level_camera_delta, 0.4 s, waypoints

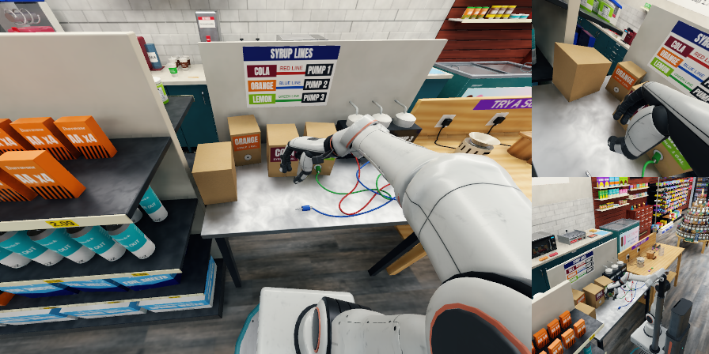R 97 462 488, -20 98 5, -51 -15 85, 38, tips 22 33 177, 33 92 178, 9 93 178, -14 57 94, -31 55 85. Base. Camera 622, 0 70 71, 100 0 0

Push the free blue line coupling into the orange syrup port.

R583540452485538495491t500508499i501497500m500498499r500499500l501500500 B500500501
